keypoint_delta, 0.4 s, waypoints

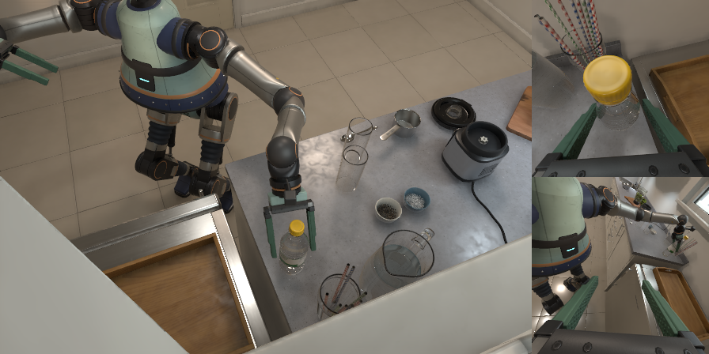R -569 669 767, 82 57 -6, 18 -35 -92, 80. L 61 810 341, 12 76 -64, -98 0 -19, 80. Camera 918, 0 83 55, 100 0 0

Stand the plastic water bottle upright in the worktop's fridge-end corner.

R500500500 L502513491500500500500500500
